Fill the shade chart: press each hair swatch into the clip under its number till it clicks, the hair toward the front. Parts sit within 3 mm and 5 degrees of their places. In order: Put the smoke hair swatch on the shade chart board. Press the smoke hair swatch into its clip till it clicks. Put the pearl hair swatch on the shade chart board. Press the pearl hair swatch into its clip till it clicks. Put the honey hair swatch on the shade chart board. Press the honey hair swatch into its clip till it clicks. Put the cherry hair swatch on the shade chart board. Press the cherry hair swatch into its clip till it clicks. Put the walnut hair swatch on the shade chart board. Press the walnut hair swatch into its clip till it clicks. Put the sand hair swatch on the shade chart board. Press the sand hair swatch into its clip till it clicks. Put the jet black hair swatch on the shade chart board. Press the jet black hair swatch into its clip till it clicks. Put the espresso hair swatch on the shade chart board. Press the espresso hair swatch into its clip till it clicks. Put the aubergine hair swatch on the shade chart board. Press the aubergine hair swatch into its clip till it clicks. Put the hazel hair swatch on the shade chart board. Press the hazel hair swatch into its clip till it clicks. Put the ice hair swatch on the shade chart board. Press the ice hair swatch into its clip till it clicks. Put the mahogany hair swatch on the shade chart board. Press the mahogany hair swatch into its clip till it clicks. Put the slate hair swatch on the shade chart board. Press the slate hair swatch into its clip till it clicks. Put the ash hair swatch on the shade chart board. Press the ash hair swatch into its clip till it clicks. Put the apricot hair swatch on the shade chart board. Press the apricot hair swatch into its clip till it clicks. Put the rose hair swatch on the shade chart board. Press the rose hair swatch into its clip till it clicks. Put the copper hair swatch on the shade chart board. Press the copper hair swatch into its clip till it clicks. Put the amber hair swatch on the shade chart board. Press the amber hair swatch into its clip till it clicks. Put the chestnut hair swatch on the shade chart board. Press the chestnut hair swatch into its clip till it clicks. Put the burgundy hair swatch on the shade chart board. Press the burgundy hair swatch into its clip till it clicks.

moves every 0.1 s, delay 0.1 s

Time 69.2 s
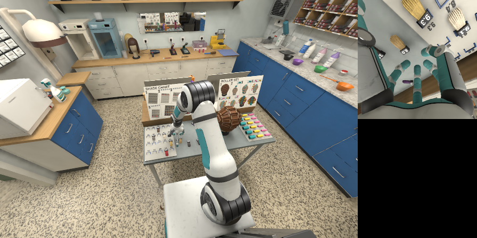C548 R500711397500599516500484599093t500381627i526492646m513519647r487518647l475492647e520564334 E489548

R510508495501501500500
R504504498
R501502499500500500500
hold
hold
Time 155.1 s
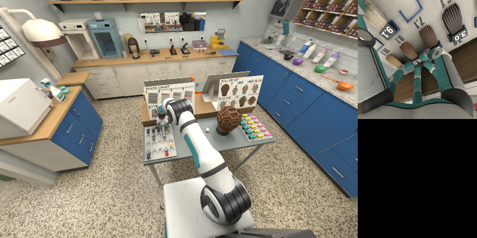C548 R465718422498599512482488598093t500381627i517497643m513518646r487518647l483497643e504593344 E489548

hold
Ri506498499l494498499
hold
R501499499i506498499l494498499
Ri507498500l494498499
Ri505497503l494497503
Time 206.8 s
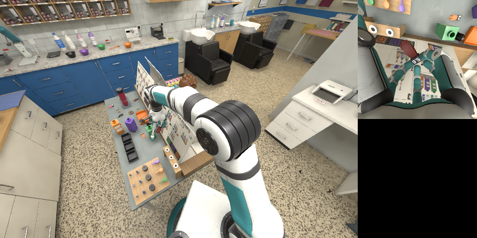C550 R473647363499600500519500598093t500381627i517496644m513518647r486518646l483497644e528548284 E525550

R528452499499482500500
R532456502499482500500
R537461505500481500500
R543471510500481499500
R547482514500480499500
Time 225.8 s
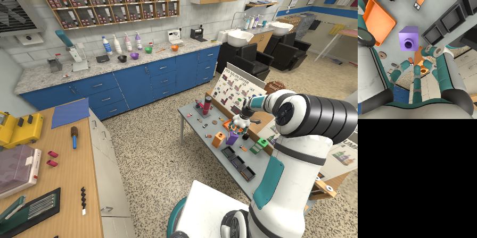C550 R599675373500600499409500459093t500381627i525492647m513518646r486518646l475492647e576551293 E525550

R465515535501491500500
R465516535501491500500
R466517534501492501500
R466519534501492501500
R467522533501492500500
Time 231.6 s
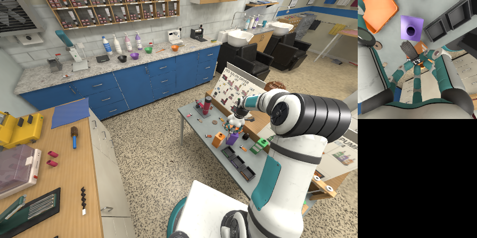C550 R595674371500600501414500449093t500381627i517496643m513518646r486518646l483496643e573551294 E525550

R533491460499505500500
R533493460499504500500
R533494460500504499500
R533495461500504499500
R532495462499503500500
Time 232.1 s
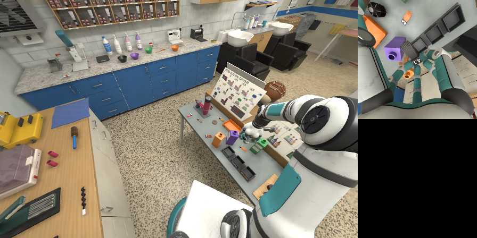C550 R613670351500600501410500456093t500381627i517497643m513518646r486518646l483496643e578543281 E525550

R528497467
R522498474
R512498485
hold
hold
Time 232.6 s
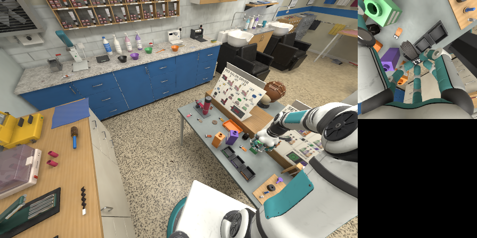C550 R625669338500600500409500458093t500381627i517497643m513518646r486518646l483496643e581540274 E525550

hold
hold
hold
B498497500
B491489500
R501499498501501500500 B482479500
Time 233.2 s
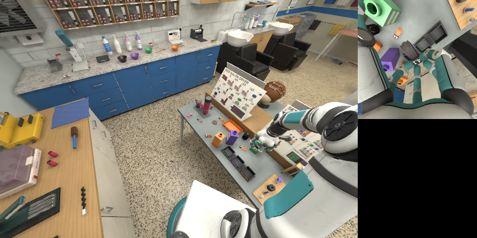C550 R625669338500600499409500458093t500381627i517497643m513518646r486518646l483496643e582540273 E525550

B474470500
B469464499
B468462499
R500500500 B470464500
B475470500
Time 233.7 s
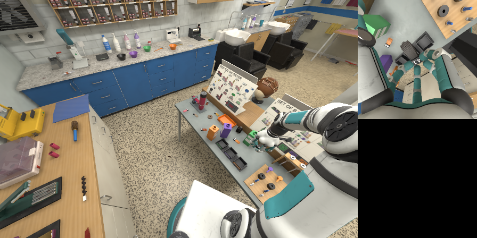C550 R625669338500600500409500459093t500381627i517497643m513518646r486518646l483496643e581540274 E525550

B482479500
B491490500
B496493500
B496487500
B492475500
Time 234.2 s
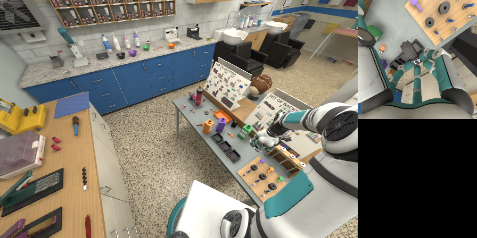C550 R625669338500600500409500459093t500381627i517497643m513518646r486518646l483496643e582540274 E525550

B487463499
B483455499
B482450500
B482448500
B482449500
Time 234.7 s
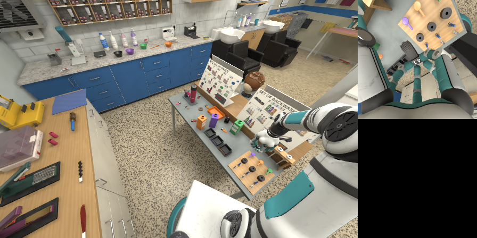C550 R625669338500600500409500459093t500381627i517497643m513518646r486518646l483496643e582540274 E525550

B483453499
B485459499
B488467500
B492478500
B496489500
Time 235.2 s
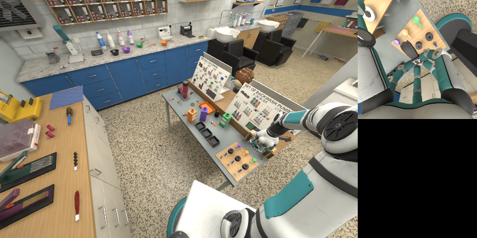C550 R624669339500600500409500459093t500381627i517497643m513518646r486518646l483496643e581541275 E525550

B500492500
B503484500
B506470500
B508456499
B510446499
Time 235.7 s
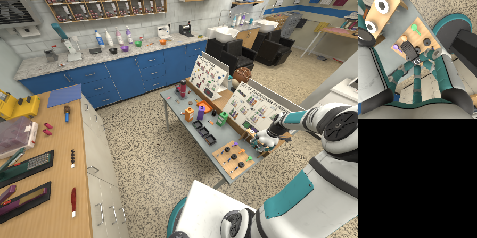C550 R626669338500600500409500459093t500381627i517497643m513518646r486518646l483496643e584540273 E525550

B511442499
B511441499
B510445499
B508452500
B506462500
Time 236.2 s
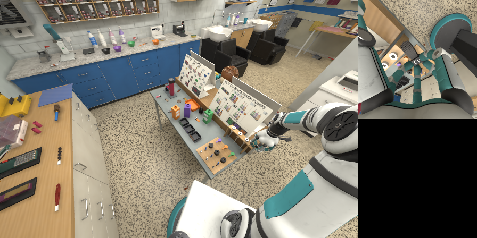C550 R624669338500600500409500459093t500381627i517497643m513518646r486518646l483496643e581540274 E525550

B504474500
B502488499
B504495500
B511491500
B520482500
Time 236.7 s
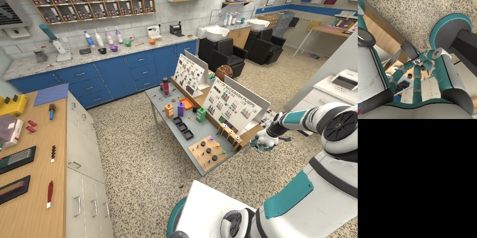C550 R624669338500600500409500459093t500381627i517497643m513518646r486518646l483496643e581540274 E525550

B528474500
B534467501
B540462501
B544458501
B546455500
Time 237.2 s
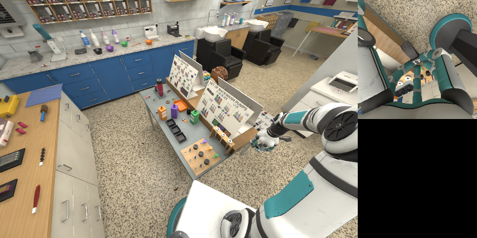C550 R625669338500600500409500459093t500381627i517497643m513518646r486518646l483496643e582540274 E525550

B548454500
B548455501
B545457501
B541460500
B537465500
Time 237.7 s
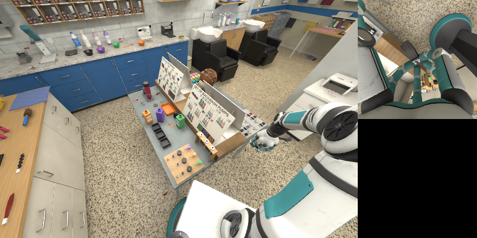C550 R624669338500600500409500459093t500381627i517497643m513518646r486518646l483496643e581540273 E525550

B531471501
B524478501
B516485500
B507493500
hold
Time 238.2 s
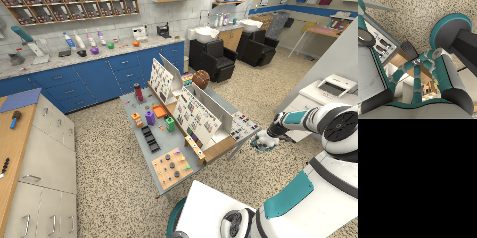C550 R624669338500600500409500459093t500381627i517497643m513518646r486518646l483496643e580540273 E525550

hold
hold
hold
hold
hold
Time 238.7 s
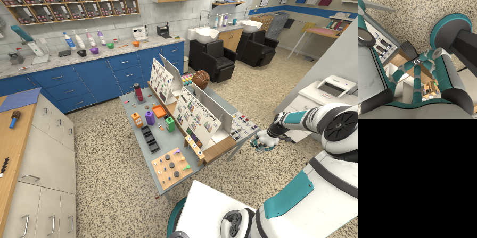C550 R625669338500600500409500459093t500381627i517497643m513518646r486518646l483496643e582540274 E525550

hold
R501500503
R502502507
R503504510
R504505513
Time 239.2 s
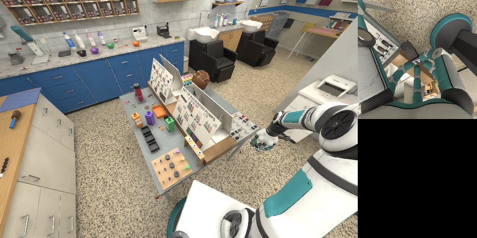C550 R625670340500600500409500459093t500381627i517497643m513518646r486518646l483496643e582541275 E525550

R506508522500499500500
R508512532
R510518540500498500500
R511521544501497500500
R511523544
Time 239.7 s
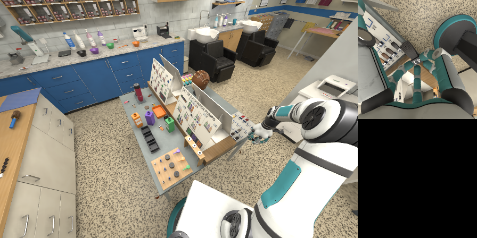C550 R629677357500600499410499457093t500381627i517497643m513518646r486518646l483496643e587550287 E525550

R511525543501498499500
R511528541501497499500
R510531539501497500500
R510535535501498500500
R508539531501498500500
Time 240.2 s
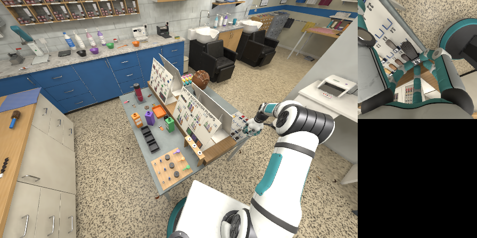C550 R635693380500600499412499453093t500381627i517497643m513518646r486518646l483496643e594571304 E525550

R506540524501498499500
R504538516501498499500
R503529508
R502520502
R501510500
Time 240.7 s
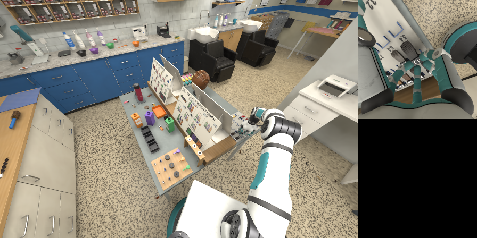C550 R637712390500600499413500450093t500381627i517497643m513518646r486518646l483496643e597594313 E525550

R500505499
R500501499501500500500
hold
hold
hold
hold
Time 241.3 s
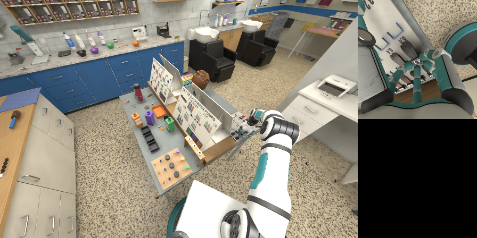C550 R637715390500600500413500450093t500381627i517497643m513518646r486518646l483496643e597596314 E525550

R498504499500498500500
R497509498500497500500
R497508498500498500500
R499503499
R500501499
hold
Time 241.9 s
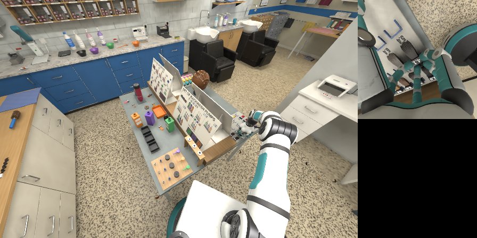C550 R636718390500600500415500447093t500381627i517497643m513518646r486518646l483496643e597598315 E525550

hold
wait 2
Ri506498499l494498499
hold
Ri506498499l494498499
Ri507497500l494497499
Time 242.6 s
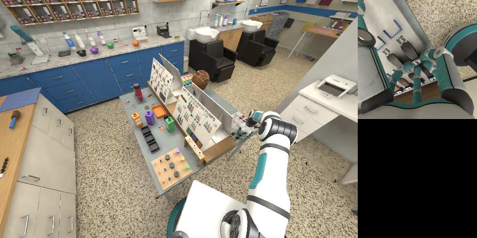C550 R636718390500600500415500448093t500381627i521496642m513518646r486518646l480496642e597598315 E525550

Ri505497503l494497503
Ri502498503l497497503
Rl500498503
Rl501498502
Rl500497503
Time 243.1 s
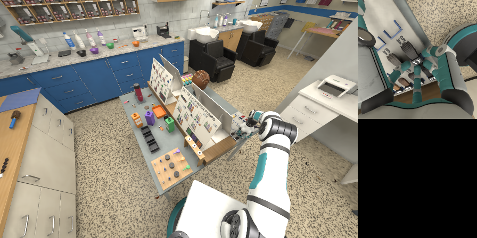C550 R636718390500600500415500447093t500381627i526493645m513518646r486518646l477493643e597598315 E525550

Rl498498503
Rl494499503
Rl490500503
R500498500l487501503
R502489504l486503502
R503481508l486504501
R505487511500501500500l490504500
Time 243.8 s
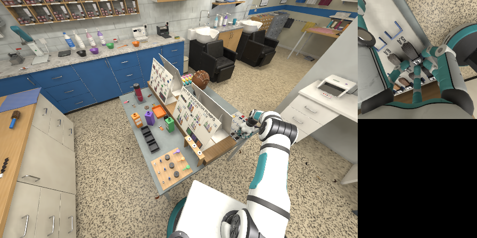C550 R636717391500600500415500448093t500381627i526493645m513518646r486518646l471492646e597597315 E525550

R505500510i500499501l502501499
R502508504i499499501l509498500
R498509499i499499501l511497500
R497508496l508498500
R499509497m501501502
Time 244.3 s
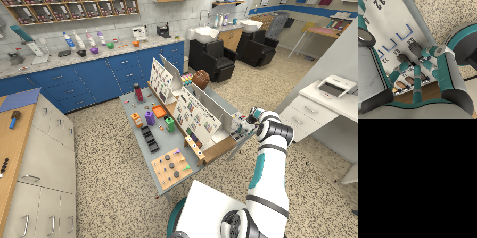C550 R638715394500600500414500448092t500381627i526492646m513517646r486518646l470493647e597602316 E525550

R500509499m501504503
hold
Rm501505504
hold
Rm500505504
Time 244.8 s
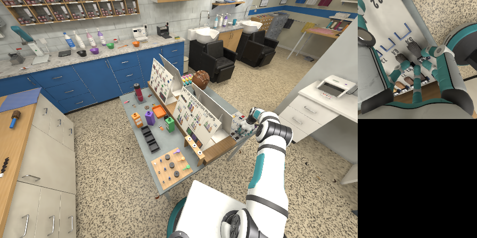C550 R638716395500600499414499448091t500381627i525492646m512516644r486518646l474492646e598603317 E525550

R500510499
R499511499
R499512499
hold
Rm500506504
hold
R500510500
R500506500
R500501501m500505503
R500495501m500505503
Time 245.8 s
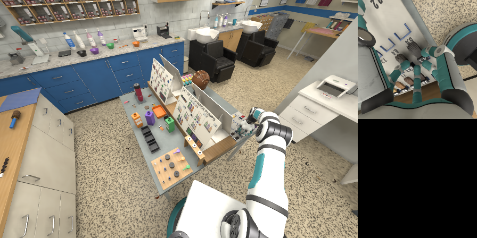C550 R638716395500600499414499448091t500381627i525492646m512516644r486518646l474492646e598603317 E525550

R501490501m500505503
R503490501m501503503
R506494501m502499501
Rm501497499
R502500500
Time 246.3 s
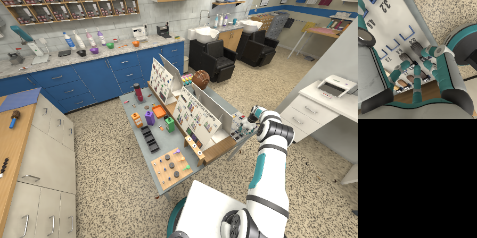C550 R639713396500600500414500448094t500381627i525492646m513520648r486518646l474492646e598602315 E525550

Ri500500501
hold
R500499499
R500503499
R500507499
R499507498
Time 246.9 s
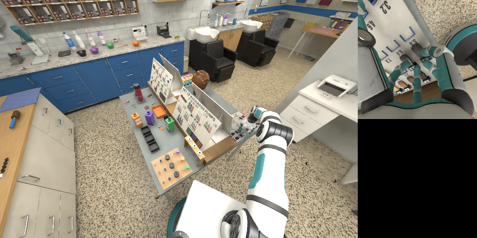C550 R639714396500600500414500448093t500381627i526492647m513518647r486518646l474492646e598603316 E525550

R499504498
R498504497
R497503496m501502502
R496503496m502504503
R496503496m503506504
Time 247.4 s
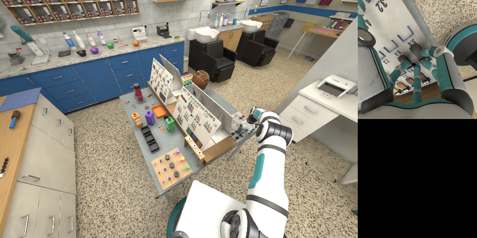C550 R639716395500600500414500448091t500381627i526492647m512515645r486518646l474492646e598603316 E525550

R496505496m503510505
R496507496m504514506
R497509496m504518506
R497510496m503519506
R497510496m501520506
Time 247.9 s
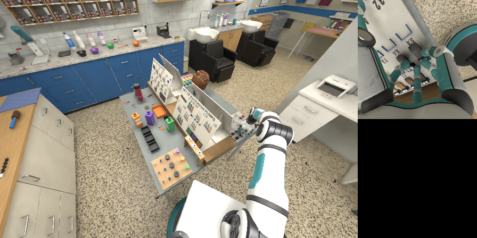C550 R638716395500600500414500448089t500381627i525492647m511512643r486518646l474492646e598602316 E525550

Rm500521506
Rm500521506
Rm500520506
Rm500520506
R495506497m500520506
R494505497m500519506
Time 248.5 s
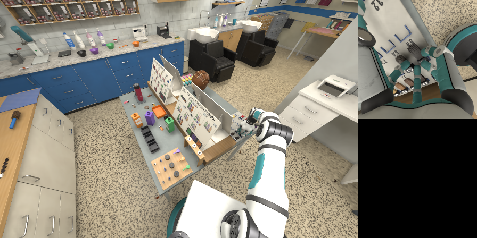C550 R638717395500600500414500448089t500381627i525492647m510513641r486518646l474492646e598603316 E525550

R495504497m502517506
R495504496m504512506
R495505496m506508505
R496506496m508504505
R497507496m509501505
